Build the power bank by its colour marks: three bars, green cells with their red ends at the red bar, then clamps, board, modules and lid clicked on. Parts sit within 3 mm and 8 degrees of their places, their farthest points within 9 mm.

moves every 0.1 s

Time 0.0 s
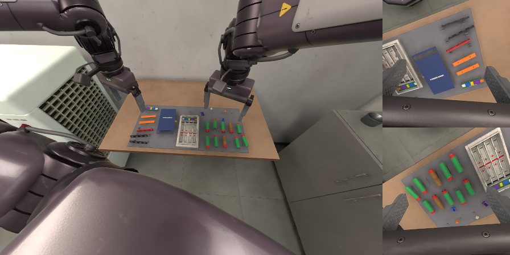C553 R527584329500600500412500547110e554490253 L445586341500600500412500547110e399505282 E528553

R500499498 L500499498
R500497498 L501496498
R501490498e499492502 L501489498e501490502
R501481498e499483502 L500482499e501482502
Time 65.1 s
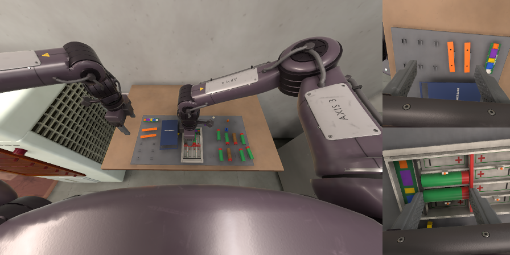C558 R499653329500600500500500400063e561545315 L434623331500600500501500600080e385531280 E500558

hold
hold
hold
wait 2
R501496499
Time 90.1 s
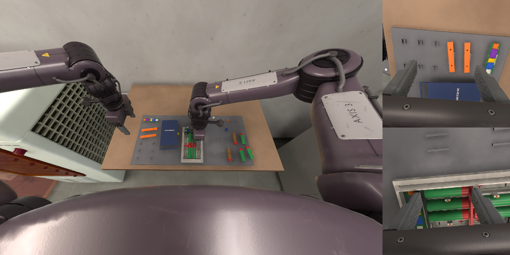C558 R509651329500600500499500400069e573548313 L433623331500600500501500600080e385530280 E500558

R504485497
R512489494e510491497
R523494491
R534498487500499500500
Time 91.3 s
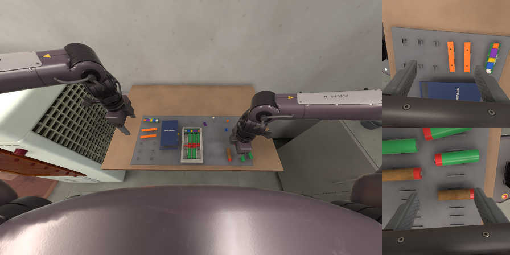C558 R554647312500600500502500400076e615544287 L433624331500600500501500600080e385531280 E500558

R530502488e521512471
R518506493
R507508497
R502505499
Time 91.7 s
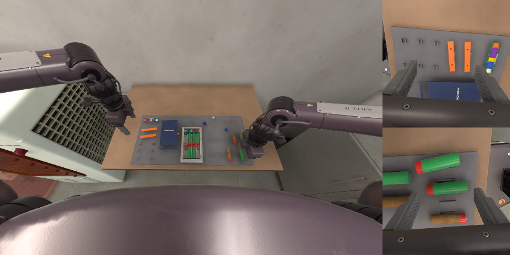C558 R563650309500600500502500400076e622548278 L433623331500600500501500600080e384531280 E500558

hold
hold
R500499498500499500500
hold
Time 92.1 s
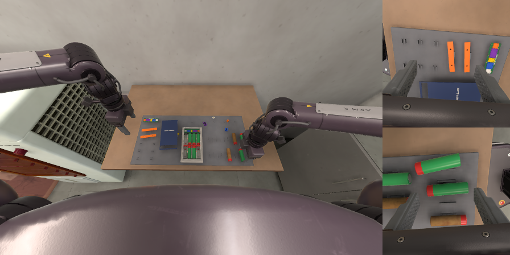C558 R563650309500600500503500400076e622548278 L433623331500600500501500600080e385531280 E500558

hold
R499506499
R499511499
R499510498
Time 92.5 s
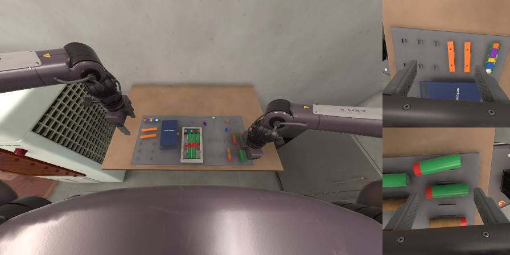C558 R563653308500600500503500400076e621549279 L433623331500600500501500600080e385531280 E500558

R499507498
R500504498e500507501
Re500503500
hold
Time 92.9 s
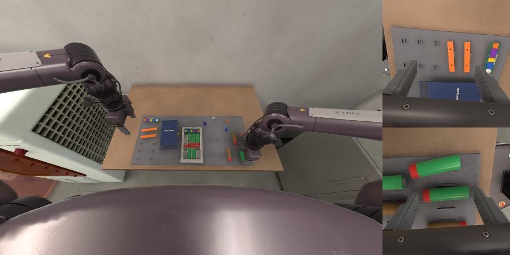C558 R563655308500600500503500400076e621551279 L433623331500600500501500600080e385531280 E500558

R499499500500500500482
hold
hold
hold
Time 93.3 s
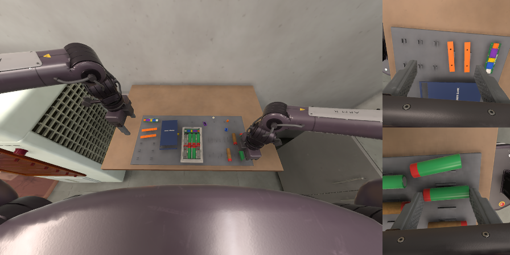C558 R563655308500600500503500400063e621550280 L433623331500600500501500600080e385531280 E500558

hold
hold
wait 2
R501492498
R500484498
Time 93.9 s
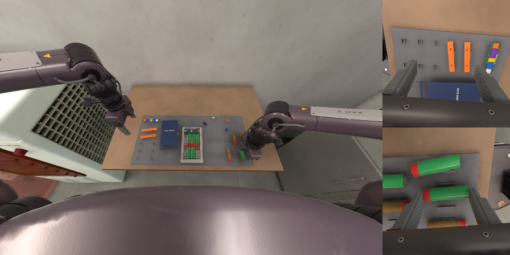C558 R563653308500600500503500400063e621550279 L433623331500600500501500600080e385531280 E500558

R497479499
R491478500501500500500
R479485501
R466494501501501500500
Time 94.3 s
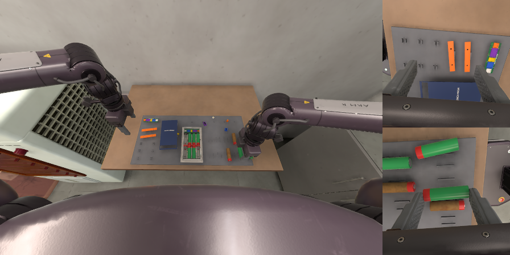C558 R556645309500600501503501400063e620547281 L433623331500600500501500600080e384531280 E500558

R455499502501501500500
R449500503502501500500e458499545
R447499502502501500500e455498542
R448498501502501501500e452500536
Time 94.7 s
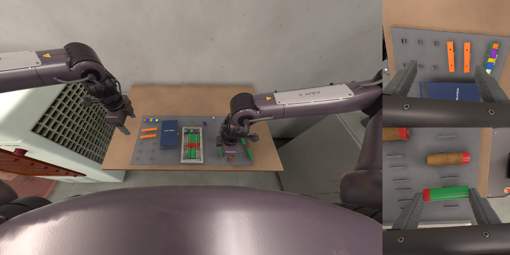C558 R534645310500600503501503400063e603547299 L433623331500600500501500600080e385531280 E500558

R449499501502501501500
R450500501503501500500
R457500502502501500500
R466501501501501501500
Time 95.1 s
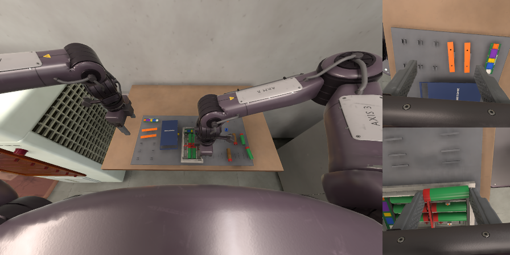C558 R513646311501600506499506400063e582549311 L433624331500600500501500600080e385531280 E500558

R480504500501501501500
R493507499
R499505499
R501502500
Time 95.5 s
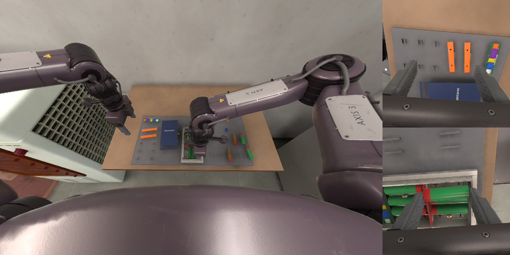C558 R509648311500600507499507400063e576551313 L434624331500600500501500600080e385531280 E500558

hold
R501499499
R501499499
R501503499
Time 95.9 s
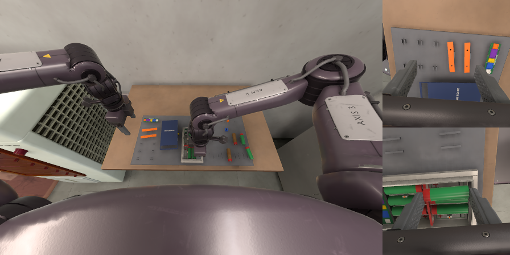C558 R509648311500600507499507400063e576551313 L433624331500600500501500600080e385531280 E500558

R502507499
R502505498
R501502497499500500500
R501502498496500500500
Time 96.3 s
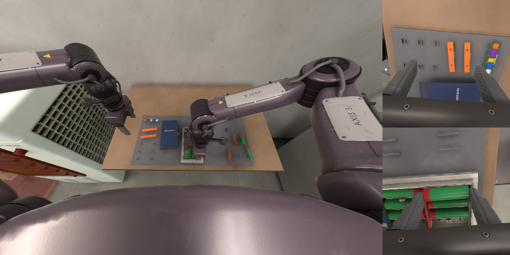C558 R509651311500600505499505400063e576552313 L433624331500600500501500600080e385531280 E500558

R500504499494500500500
R500504499493500500500
R501503499493500501510
R501502499496500501506
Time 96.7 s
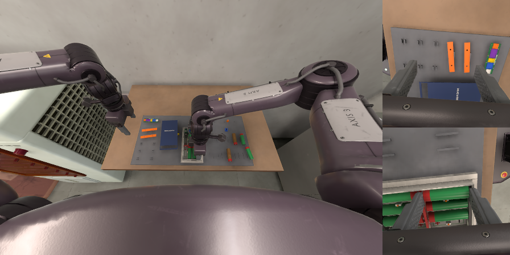C558 R509653311500600495499495400063e577554313 L433624331500600500501500600080e385531280 E500558

hold
hold
hold
hold
hold
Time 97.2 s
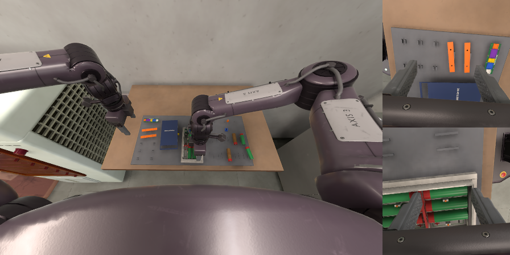C558 R509653311500600495499495400069e577554313 L433624331500600500501500600080e385531280 E500558

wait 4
R501500499
hold
hold
R502498499
R502495499
R502489499e500491500 Le502499502
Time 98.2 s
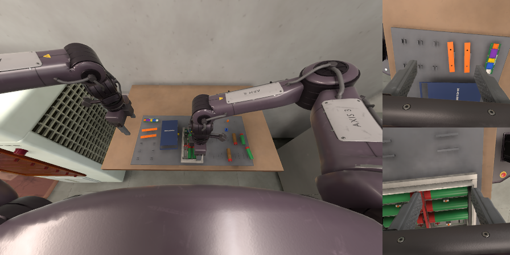C558 R510652311500600495499495400069e577554313 L433624331500600500501500600080e385531280 E500558

R505486500
R515489504
R527495507
R539498511501500500500
